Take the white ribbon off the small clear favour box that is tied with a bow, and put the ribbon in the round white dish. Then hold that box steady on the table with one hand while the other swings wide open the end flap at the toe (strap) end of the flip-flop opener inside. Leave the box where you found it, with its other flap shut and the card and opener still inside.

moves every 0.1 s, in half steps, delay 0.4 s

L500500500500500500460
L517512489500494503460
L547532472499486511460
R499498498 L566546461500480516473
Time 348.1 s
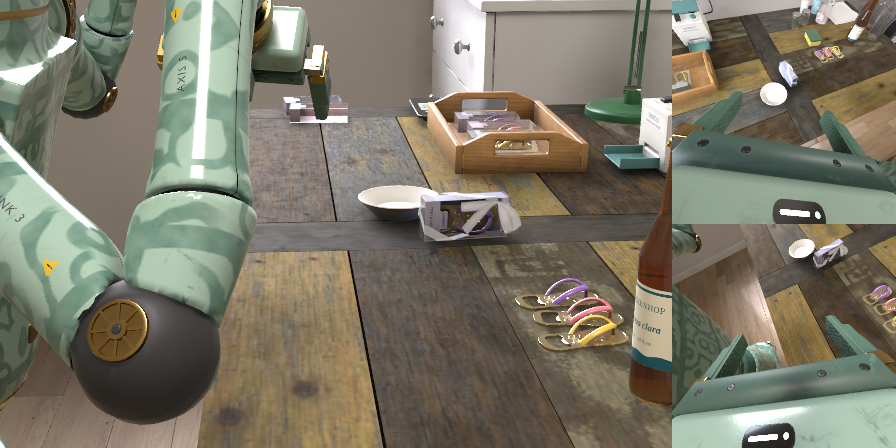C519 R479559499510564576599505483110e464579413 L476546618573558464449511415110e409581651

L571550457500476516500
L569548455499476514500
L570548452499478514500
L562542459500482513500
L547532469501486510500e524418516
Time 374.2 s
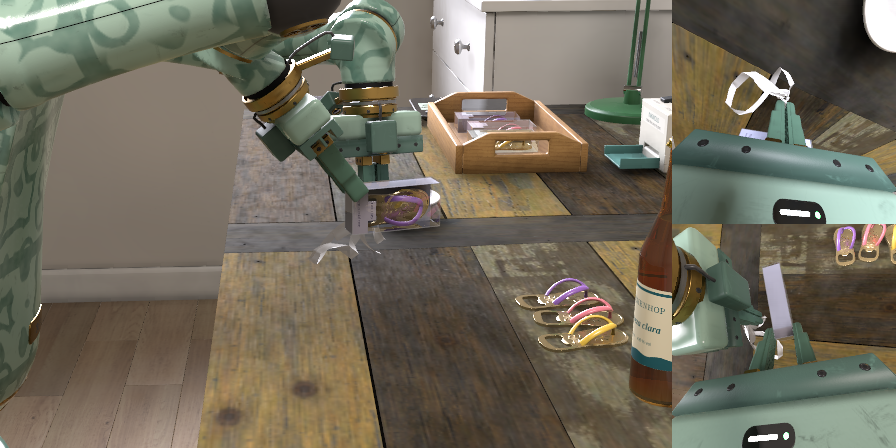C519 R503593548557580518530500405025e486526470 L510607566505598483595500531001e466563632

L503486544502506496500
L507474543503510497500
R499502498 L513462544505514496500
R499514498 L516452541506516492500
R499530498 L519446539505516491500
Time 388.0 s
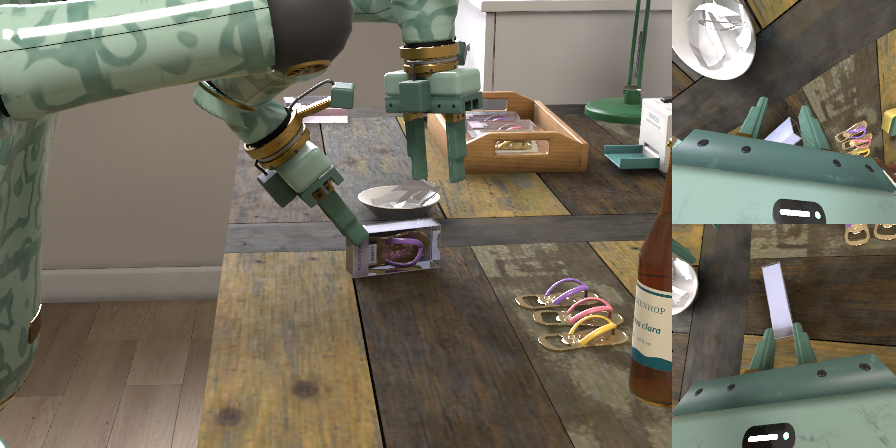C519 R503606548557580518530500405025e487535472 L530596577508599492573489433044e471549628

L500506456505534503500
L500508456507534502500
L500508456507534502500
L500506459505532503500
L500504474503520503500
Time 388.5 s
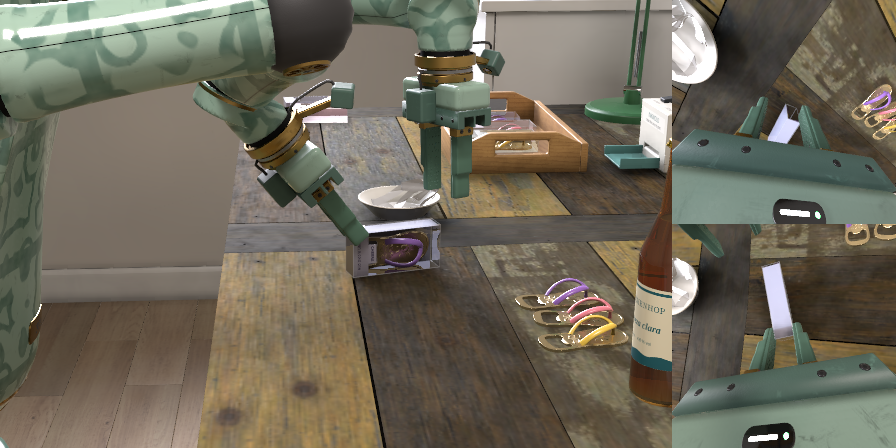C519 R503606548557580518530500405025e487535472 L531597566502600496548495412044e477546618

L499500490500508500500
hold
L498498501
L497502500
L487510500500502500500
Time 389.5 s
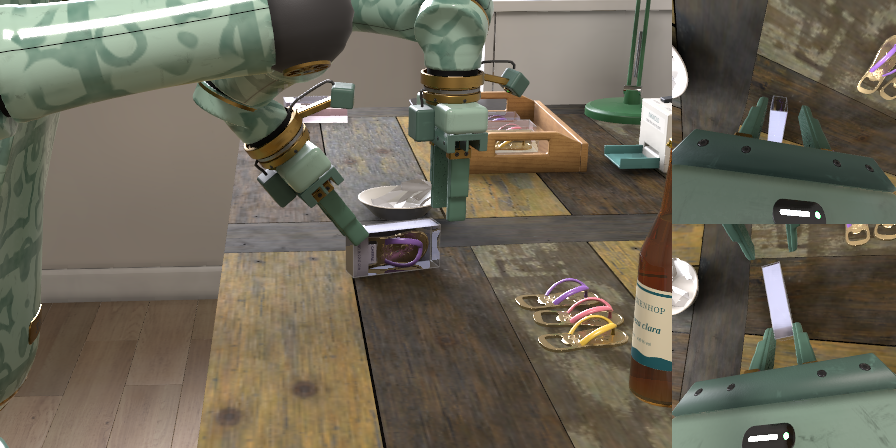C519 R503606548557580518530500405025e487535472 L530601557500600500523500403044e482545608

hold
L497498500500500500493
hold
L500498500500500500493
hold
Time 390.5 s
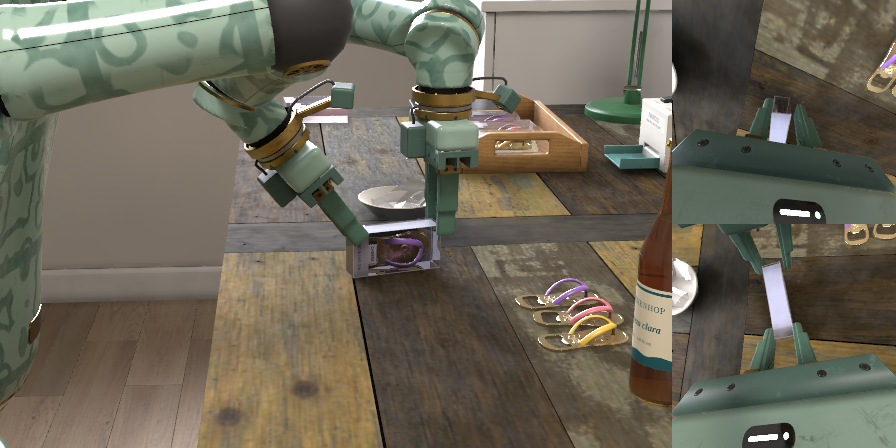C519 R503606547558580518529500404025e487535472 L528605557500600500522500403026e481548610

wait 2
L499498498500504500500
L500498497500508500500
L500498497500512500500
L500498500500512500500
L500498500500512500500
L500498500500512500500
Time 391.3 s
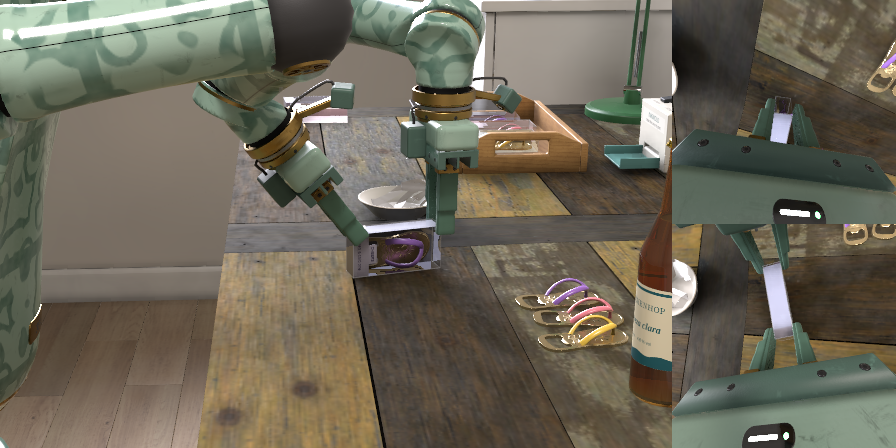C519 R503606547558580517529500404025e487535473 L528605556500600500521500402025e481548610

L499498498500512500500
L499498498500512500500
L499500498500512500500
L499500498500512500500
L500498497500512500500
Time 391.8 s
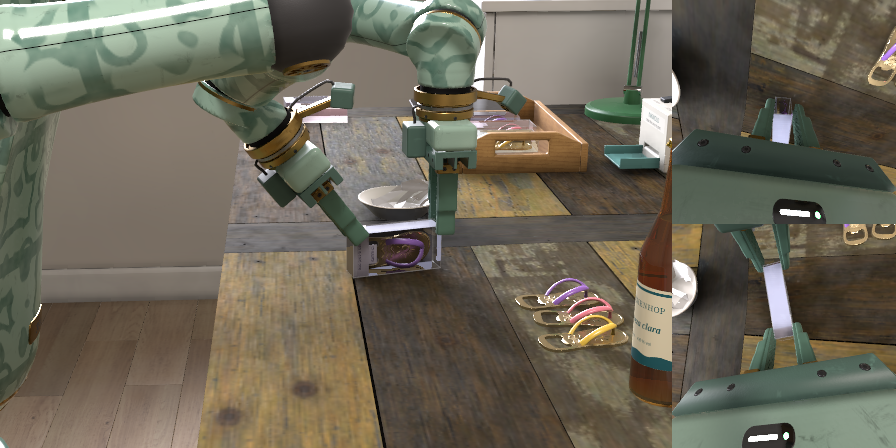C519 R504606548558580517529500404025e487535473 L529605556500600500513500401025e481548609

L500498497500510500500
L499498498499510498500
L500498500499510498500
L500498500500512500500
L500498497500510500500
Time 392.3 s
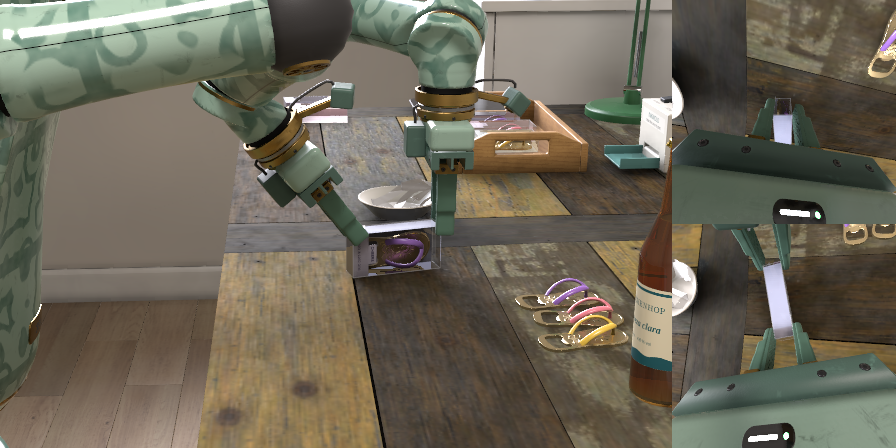C519 R503606547558580517529500404025e487535473 L529605556500600500504500400026e481547609

L500498497500510500500
L500498497500512500500
L500498497500516500500
L500498497500520500500
L500498497500522500500
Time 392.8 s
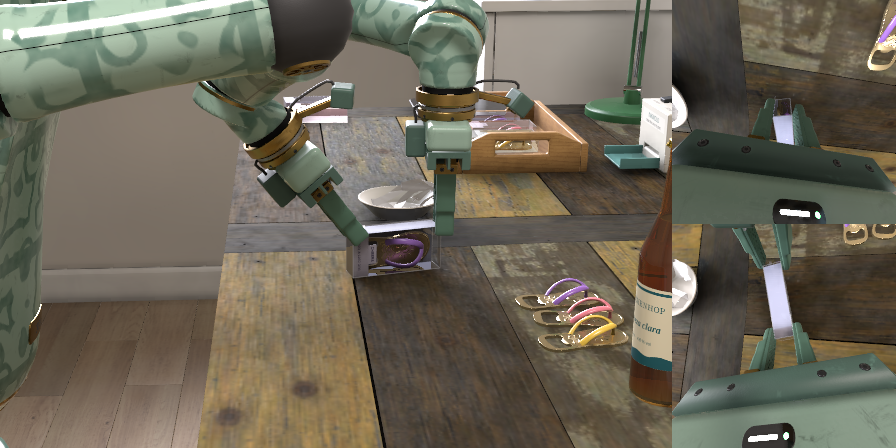C519 R503606547558580517529500404025e487535473 L529605556500600500497500400026e482547609

L500498497500522500500
L500498497500522500500
L500500497500522500500
L499500496500522500500
L496500495498522501520
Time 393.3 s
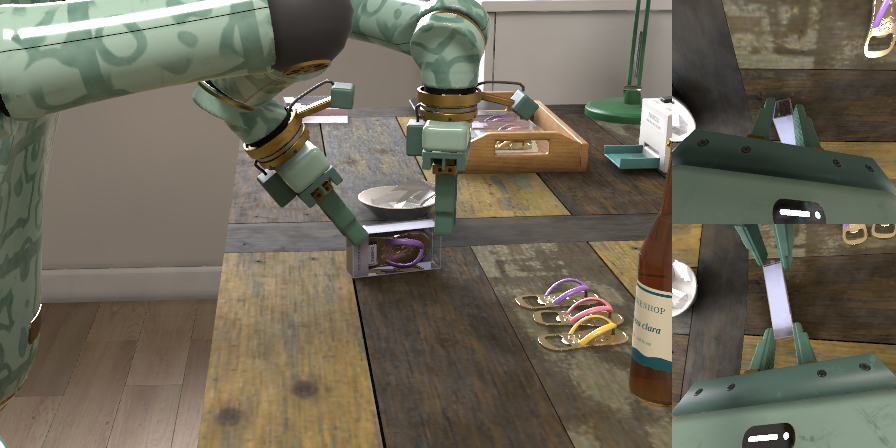C519 R503606547558580517529500404025e487535473 L530605555500600500481500402027e482546608

L493498495498514501500
hold
hold
L498498501
L498488501
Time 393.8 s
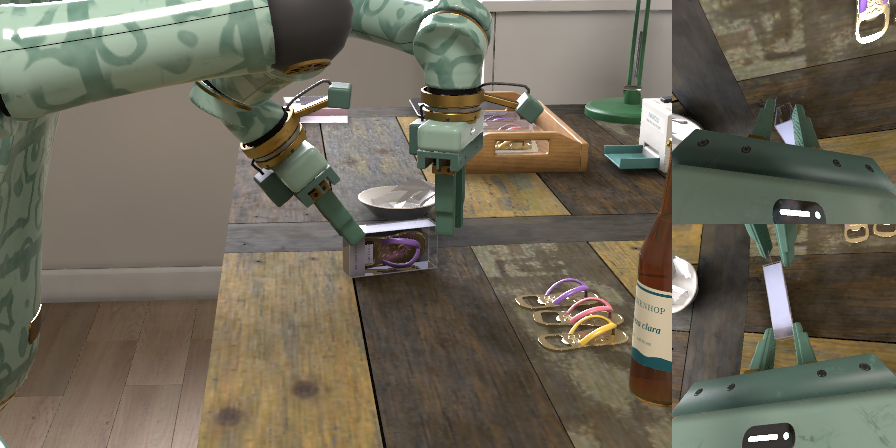C519 R503606548557580518530500405025e487534473 L530605555501600500462500407041e482545607

L500476500
L500468500
L500470500
L500482500
L500492500
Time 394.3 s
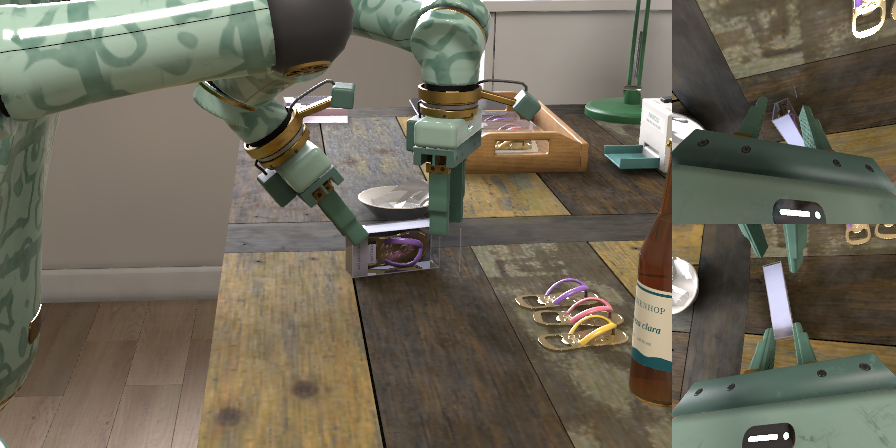C519 R503606548557580518530500405025e487535472 L530603555500600500462500407046e482545608

hold
hold
R500500500500500500517
hold
hold
hold
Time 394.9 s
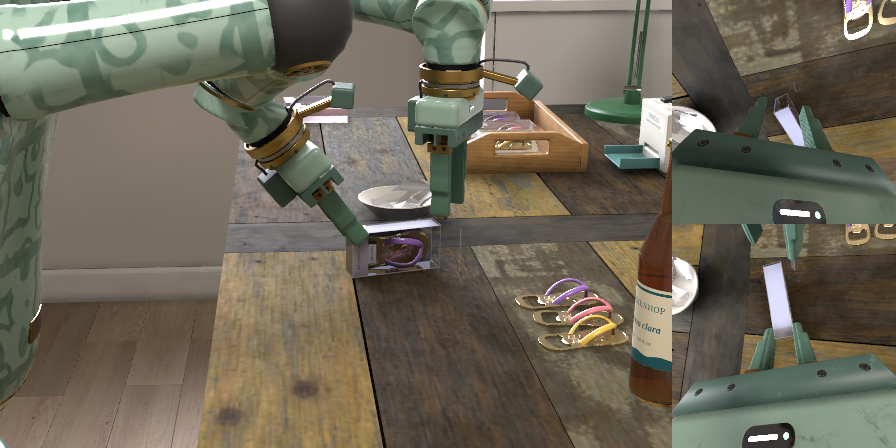C519 R503606548557580518530500405025e487535472 L530598555500600500462500407046e482541608

R496496498
R485480494
R474462488
R475456474498500501500
R483464457497498503500 L497498500500498500497
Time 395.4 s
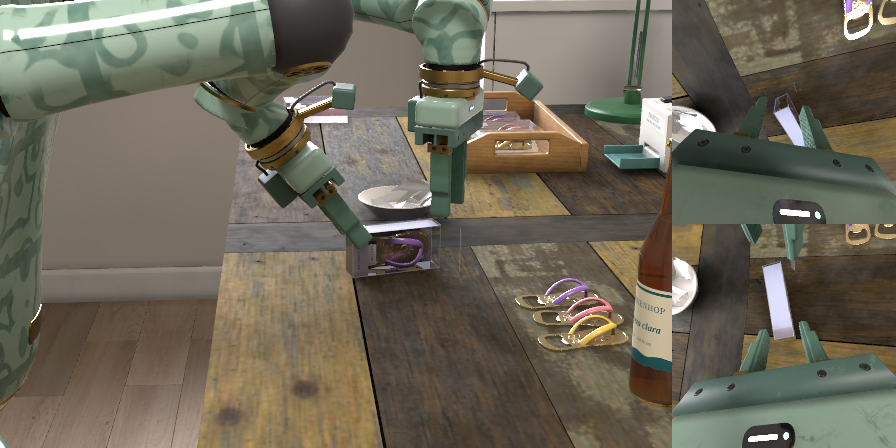C519 R503606548557580518530500405042e488535472 L530598555500600500462500407046e482541608

R496470439497496505500 L496498498501490494500
R504476427498494507500 L495496497500480487500
R507476421498494507500 L493496495498476486500
R509478420496494508500e484478406 L492496496498474486500
R509478420496494508500e479484409 L493496498498474486500
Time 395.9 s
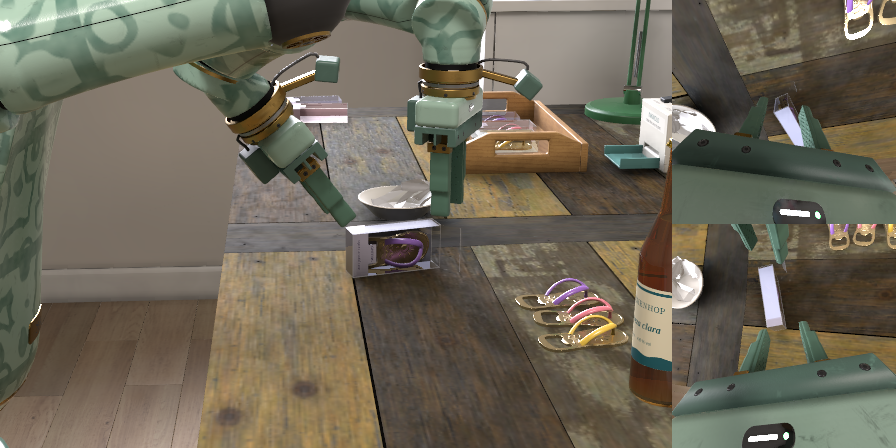C519 R499597541556581518532500405042e487528467 L530598555501600500463500407043e482541608

R507476421495494507500e474488407 L492496499498474486500
R507476421495492507500e469494409 L483498496501474486500
R509478420496494508500e462496407 L473500496501474486500
R507478418498494507500e454496411 L466502494498476486500
R505480425498494507500e454496426 L462504495498476486500
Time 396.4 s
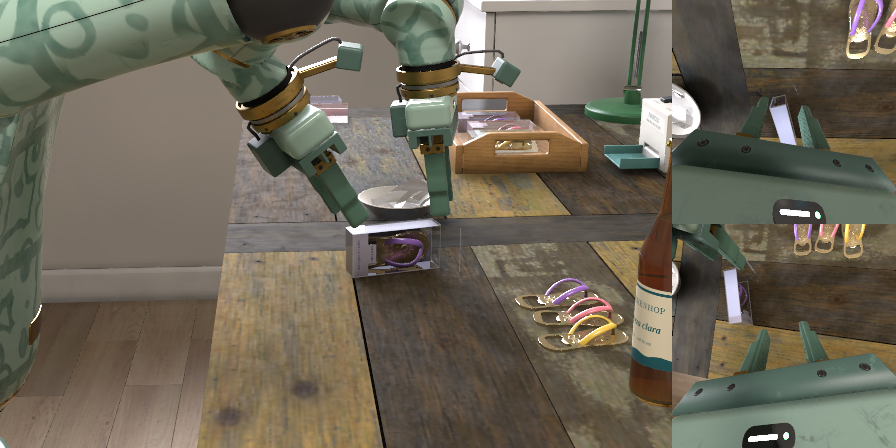C519 R501591519549585519537500407042e484524443 L529598554514599501486503401043e480543612

R504486455 L463506497500474487500
R503494485 L463506497500474487500
L463504497498474486500
L466506497500476487500
L475514498501484492500
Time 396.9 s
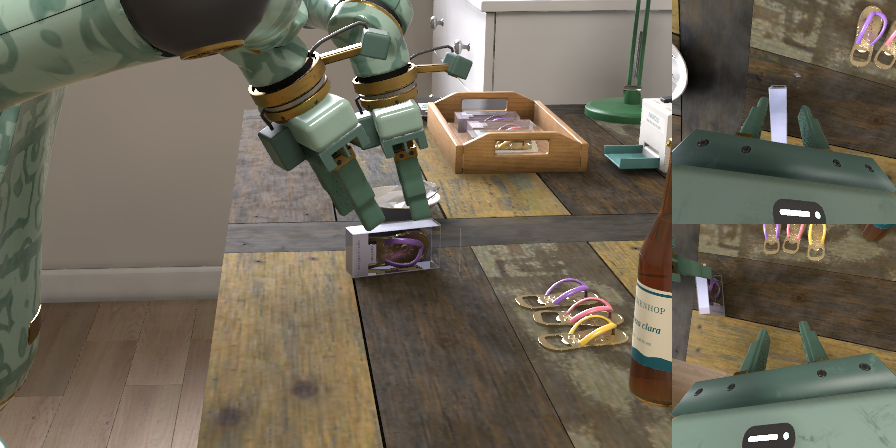C519 R503586499543588521543500410042e473523419 L521598553527596505510503401043e479544615

L485524497502492496500
L492530499
L497530500
L500518500
hold
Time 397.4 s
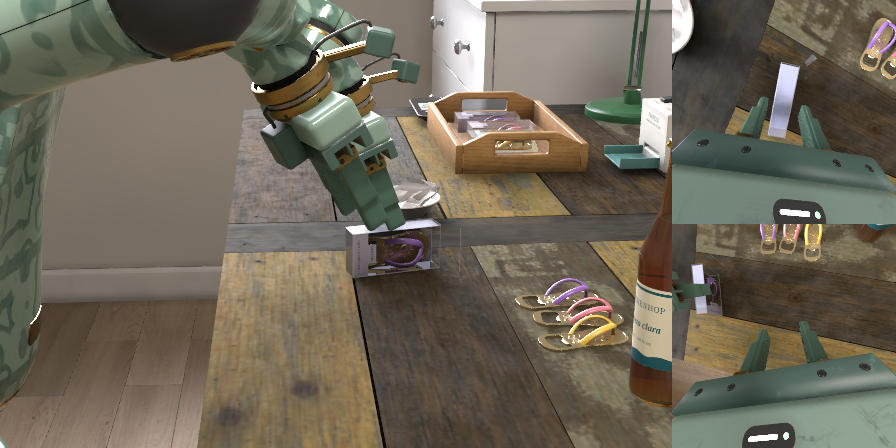C519 R503585498543588520543500410042e472522417 L513601552535593511529500404043e479545615

hold
L498500501499500498496
L498500501
L498498501500500500496
L499498498
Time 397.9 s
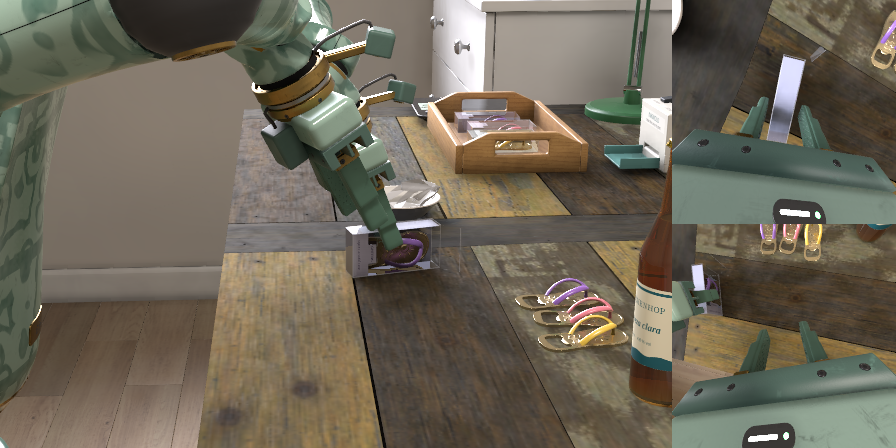C519 R503585498543588520543500409042e472522417 L513606552535593512530501405043e479549615

L499498498500500500496
hold
L498500501500500500496
L500500500
L500498500500500500496
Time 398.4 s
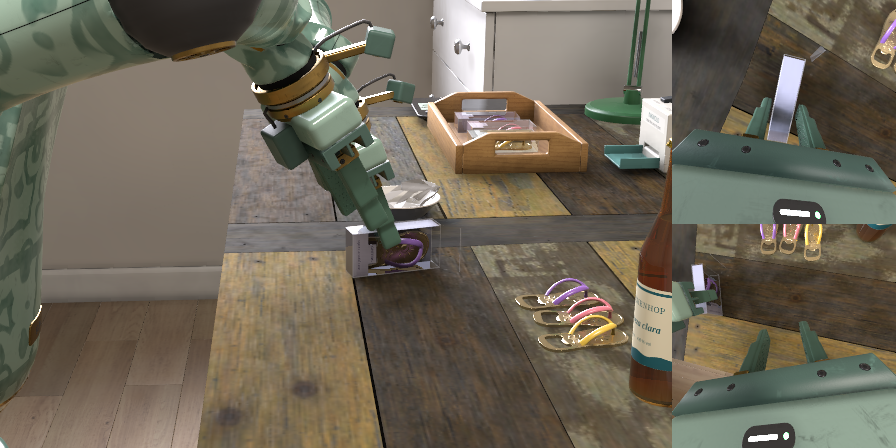C519 R503585498543588520543500409042e472522417 L513606552536593512530501405031e479549615

hold
L498498501500500500496
hold
L499498498500500500496
L499488498
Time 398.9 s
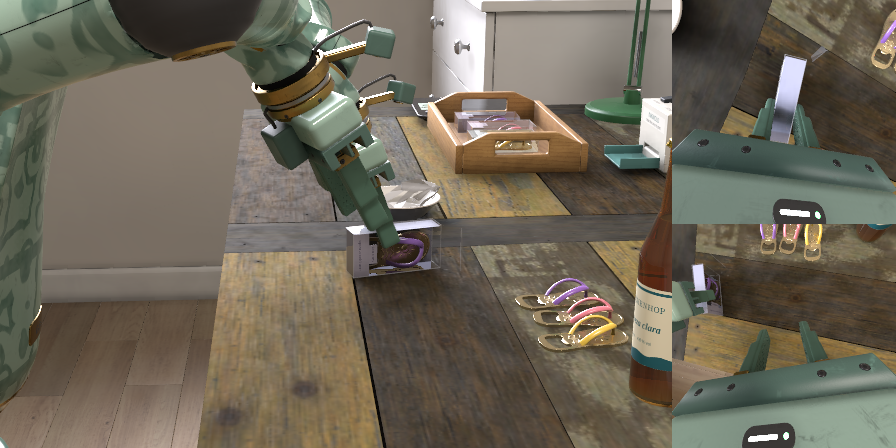C519 R503585498543588520543500409042e472522417 L513607552535593512530500405025e479549615

L500480503
L507480512
L518484524500504500500
L531490537500506500500
L537496547500506500500
L539498550499506498500
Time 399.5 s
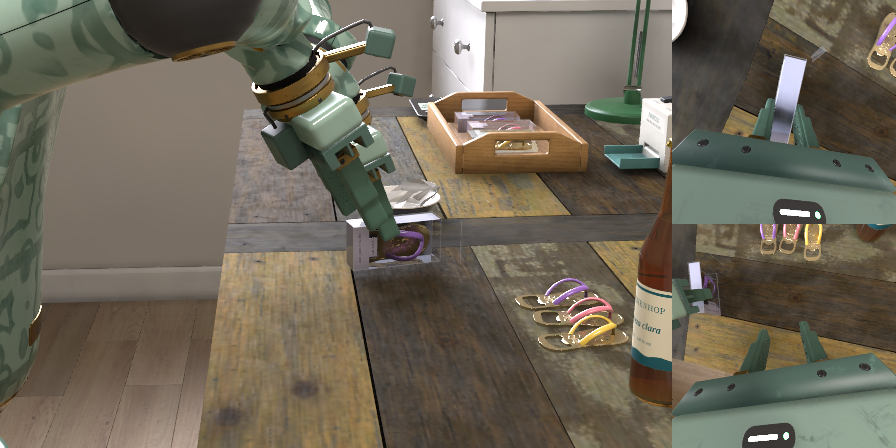C519 R503585498543588520543500409042e472522417 L513604552535593512530500405025e479548615

L539498550500508497500
L539498550502508499500
L539498553500508500500
L539498553500508500500
L541500552500506497500
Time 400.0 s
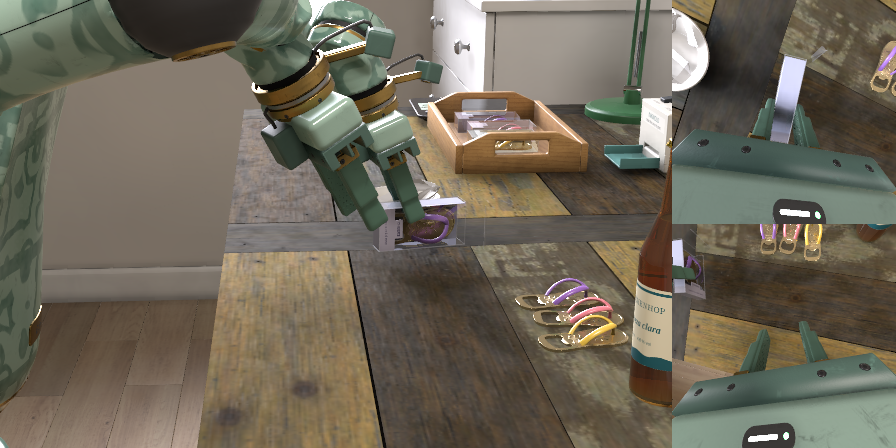C519 R503585498543588520543500410042e472522417 L522603563536593509525500403025e475547623

L537502547500506497500
L530504540500506500500
L518506524500504500500
L508510509
L500512500
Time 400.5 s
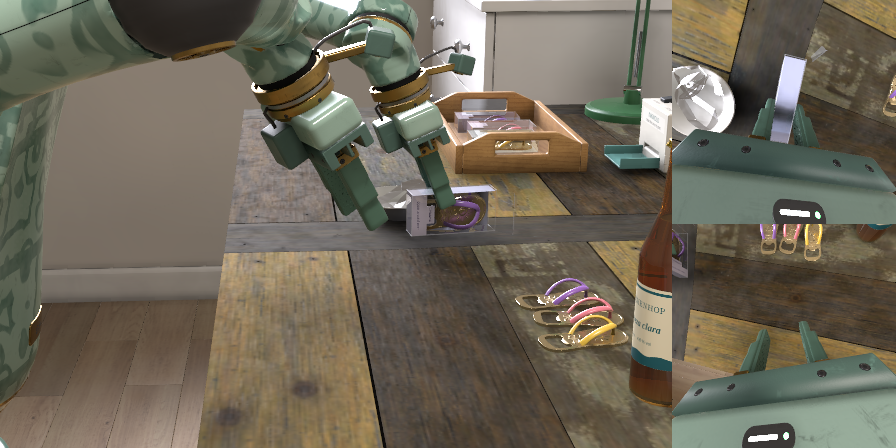C519 R503585498543588520543500410042e472522417 L533603578537593507518500402025e470548630

L499514498
hold
hold
hold
L498500501500500500519
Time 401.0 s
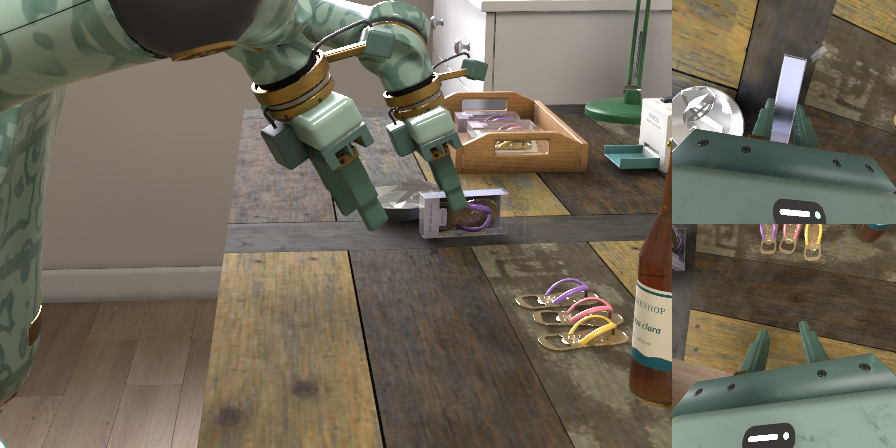C519 R503585498543588520543500409042e472522417 L536606582537593506516500401025e468550632

hold
hold
L499498498
L496486498
L490462498
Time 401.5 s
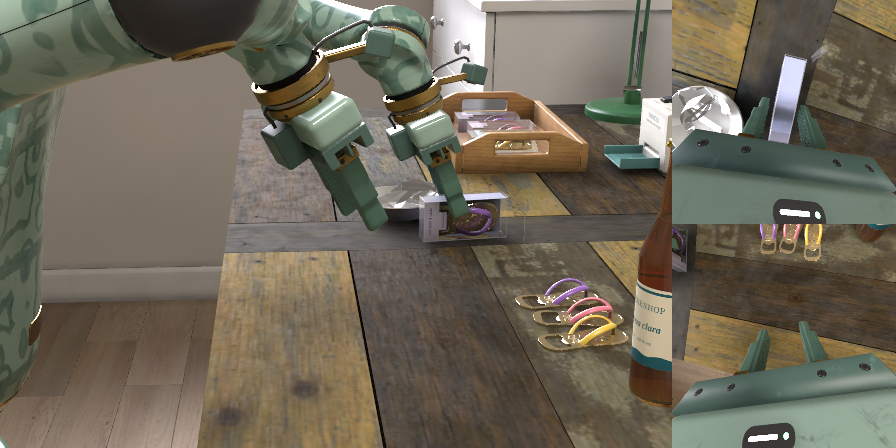C519 R503585498543588520543500410042e472522417 L536607582537593506516501401044e468550631

L480444498
L471434496
L458432493
L447430492501500502500e483454514
L441428492
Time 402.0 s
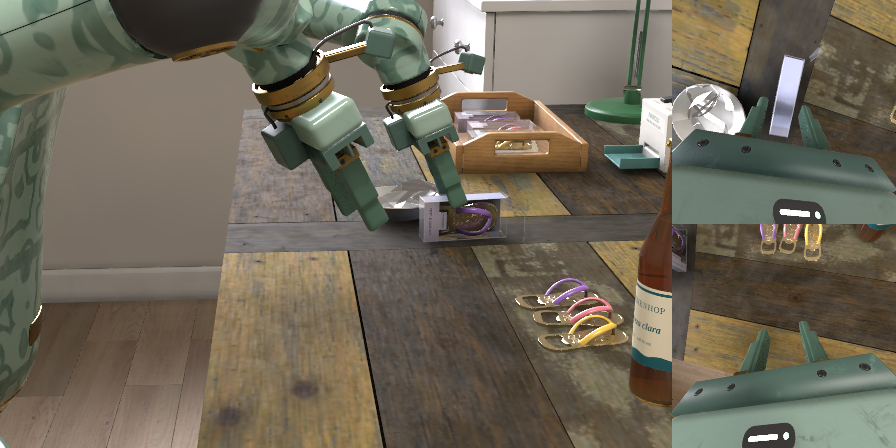C519 R503585498543588520543500410042e472522417 L535602582537593506516500401044e468549632

L438426492
L451444494501500502500
L475472498
hold
hold
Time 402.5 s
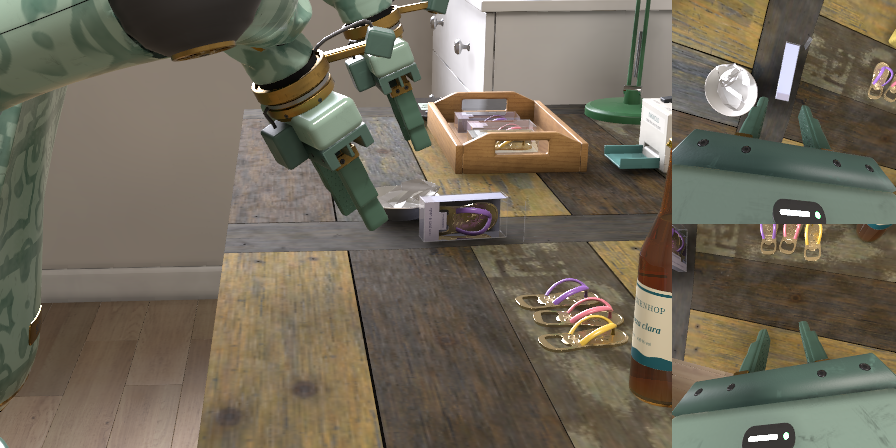C519 R503585498543588520543500410042e472522417 L522583580537593506515500401044e464538636

hold
hold
hold
hold
hold
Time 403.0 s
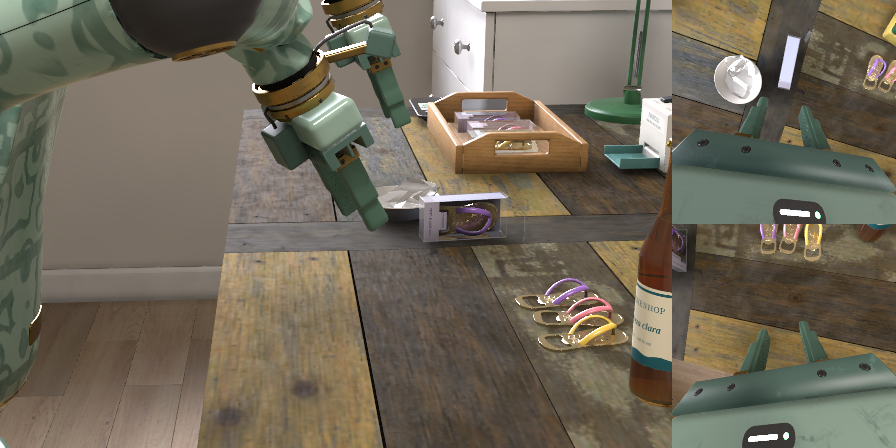C519 R503585498543588520543500409042e472522417 L518578579537593506515501401044e462534637

hold
hold
hold
hold
hold
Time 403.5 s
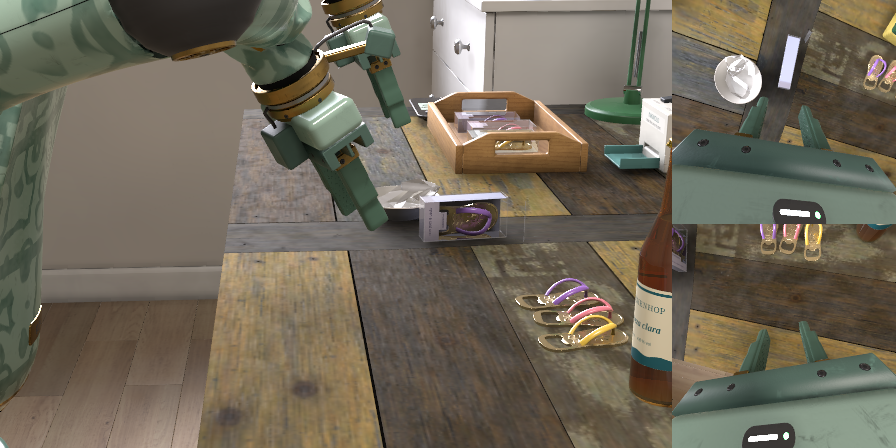C519 R503585498543588520543500410042e472522417 L517578579536593506515501401044e462534637

hold
hold
hold
hold
hold
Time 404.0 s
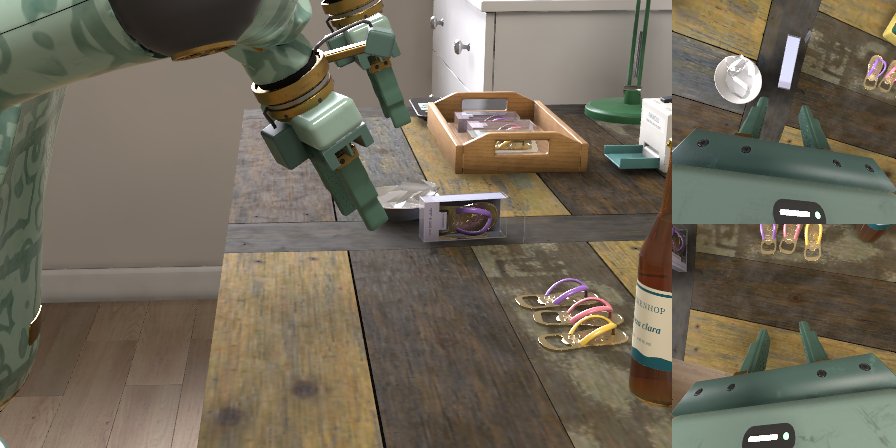C519 R503585498543588520543500410042e472522417 L517578579536593506515501401044e462534637

done
